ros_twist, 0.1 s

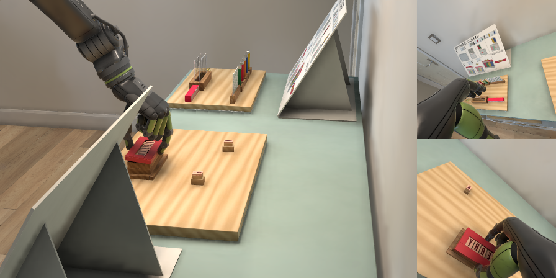R 343 -406 66, -10 5 -99, 86 -50 -11, 30, tips 15 16 124, 15 76 125, 6 45 62, -10 42 56, -22 42 51. L 425 -37 312, 0 0 -100, -100 0 0, 96, tips 15 12 123, 21 -106 124, 4 -106 125, -13 -107 122, -28 -104 102. Base. Camera 1 -1629 530, 34 88 -34, 93 -36 0

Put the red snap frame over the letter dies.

right_twist: {linear: {x: 0.008, y: 0.004, z: -0.005}, angular: {x: -0.24, y: -0.41, z: -0.01}}
right_gripper: {position: 0.014}
right_thumb: {thumb_x: 0.000, thumb_y: 0.000, thumb_z: 0.000}
right_index: {index_x: 0.000, index_y: 0.000, index_z: 0.000}
right_middle: {middle_x: 0.000, middle_y: 0.000, middle_z: 0.000}
right_ring: {ring_x: 0.000, ring_y: 0.000, ring_z: 0.000}
right_little: {little_x: 0.000, little_y: 0.000, little_z: 0.000}
left_twist: {linear: {x: 0.000, y: 0.000, z: 0.000}, angular: {x: 0.00, y: 0.00, z: 0.00}}
left_gripper: {position: 0.096}
left_thumb: {thumb_x: 0.000, thumb_y: 0.000, thumb_z: 0.000}
left_index: {index_x: 0.000, index_y: 0.000, index_z: 0.000}
left_middle: {middle_x: 0.000, middle_y: 0.000, middle_z: 0.000}
left_ring: {ring_x: 0.000, ring_y: 0.000, ring_z: 0.000}
left_little: {little_x: 0.000, little_y: 0.000, little_z: 0.000}
cmd_vel: {linear: {x: 0.000, y: 0.000}, angular: {z: 0.00}}
